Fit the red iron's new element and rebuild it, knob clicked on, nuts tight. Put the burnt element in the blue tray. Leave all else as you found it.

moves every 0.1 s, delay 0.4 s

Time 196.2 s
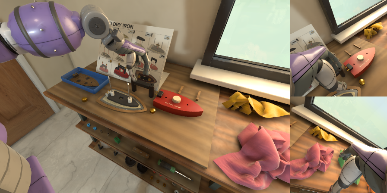C543 R594560265500600500566500575096t515488623i521606624m504606625r487607622e606543184 L498569358515598484432498427045t515483625i524423626m506423625r490460566e403529316 E541543

L547526497506492506500
L543530497505492506500
L531529498504493505500
L520527498503495504500
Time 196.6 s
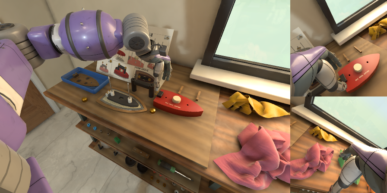C543 R594560265500600500566500575096t515488623i521606624m504606625r487607622e606543184 L519576357508599492442498418045t515483625i524423626m506423625r490460566e422531330 E541543

L509516500
L502506500
hold
hold
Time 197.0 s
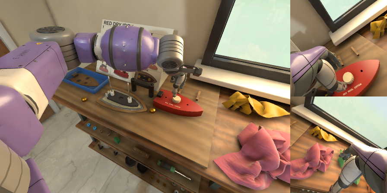C543 R594559265500600500566500575096t515488623i521606624m504606625r487607622e605543184 L534587356500600499451499413045t515483625i524423626m506423625r490460566e444534337 E541543

L499510500
L498520499t500495500i500504500m500503500
L498522499t500493500i500506500m500505500
L499515500i500506500m500505500e500502500
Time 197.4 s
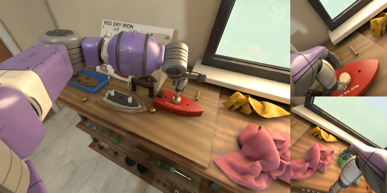C543 R594559265500600500566500575096t515488623i521606624m504606625r487607622e606543184 L535590356500600500452500412045t515483625i524423626m506423625r490460566e447536337 E541543

L500508500t500494500i500507500m500505500e501500500
Lt500495500i500507500m500505500
L500501500t500500499i500507500m500505500
Lt500497499i499503499m500501499
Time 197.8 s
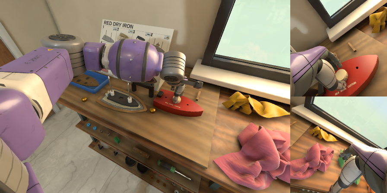C543 R594559265500600500566500575096t515488623i521606624m504606625r487607622e606543184 L535597356500600500452499412037t515478625i524427626m506426625r490460566e447538337 E541543

Lt501487497i499506498m500504498r500500499
Lt502476494i498509497m499507497r500500497
Lt503471491i498513496m499511496
L500500500r500500497
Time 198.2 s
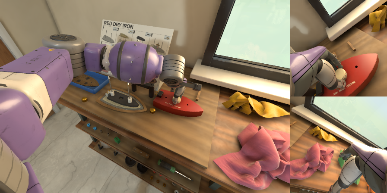C543 R594559265500600500566500575096t515488623i521606624m504606625r487607622e606543184 L535598356500600500452500412031t515478625i524432626m507431626r490460566e447538337 E541543

Lt503474492i498514496m500512496r500500497
hold
L500499500r500500497
L500496500501500501500
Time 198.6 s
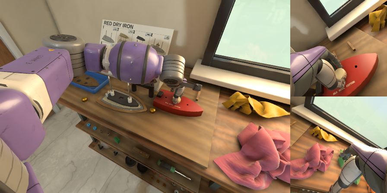C543 R594559265500600500566500575096t515488623i521606624m504606625r487607622e606543184 L535598356500600500452500412028t515474624i524432626m506431625r490460563e447539337 E541543

L500490500502500502500r500499497
L501477500
L500464500
L500452501r500499498
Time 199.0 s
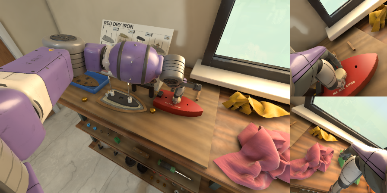C543 R594559265500600500566500575096t515488623i521606624m504606625r487607622e606543184 L535598356500600500452500412028t515474624i524432626m506431625r490460560e447539337 E541543

L498448501e498477500
L488449501e489477499
Re500500500 L476456503r500499499e478481497
L462464505
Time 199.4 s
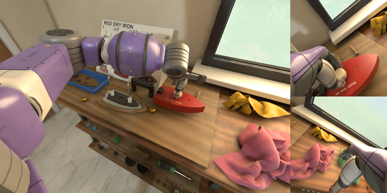C543 R594559265500600500566500575096t515488623i521606624m504606625r487607622e606543184 L534587356498600502452500412028t515474624i524432626m506431625r490459558e448535337 E541543

L456467507500500500500
L451478506
L451479506
L448481507
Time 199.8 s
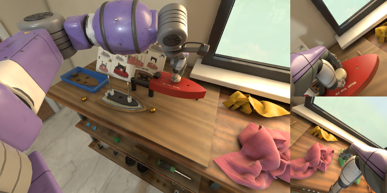C543 R594559265500600500566500575096t515488623i521606624m504606625r487607622e606543184 L528568357498600502452501412028t515474624i524432626m506431625r490457556e443527336 E541543

L447485507
L448488507
L448491507
L447495507
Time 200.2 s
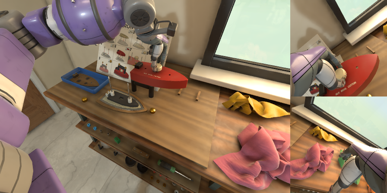C543 R594560265500600500566500575096t515488623i521606624m504606625r487607622e605543183 L508558360498600502452500412028t515474624i524432626m506431625r490457556e425525331 E541543

L448500507
L459507505
L474512503499499501500e484505482
L487510502e492504491
